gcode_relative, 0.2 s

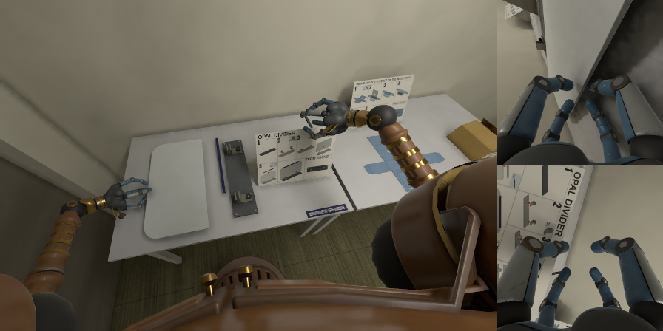R 665 -399 352, 71 41 -57, 71 -41 58, 65, tips 0 -42 179, 42 0 178, 0 42 179, -42 0 179. L 625 437 40, 44 -75 -50, -79 -5 -61, 43, tips 0 31 179, 31 0 179, 0 -31 178, -31 0 178. Base. Head -11 56. Camera 104 -13 922, 54 -11 -83, -19 -98 0

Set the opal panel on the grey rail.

T1 G91 G1 X0.0 Y-0.4 Z-0.1 A0.0 B0.0 C0.0 S64.8
T2 G91 G1 X8.7 Y-15.1 Z-0.8 A0.4 B0.0 C0.5 S43.5
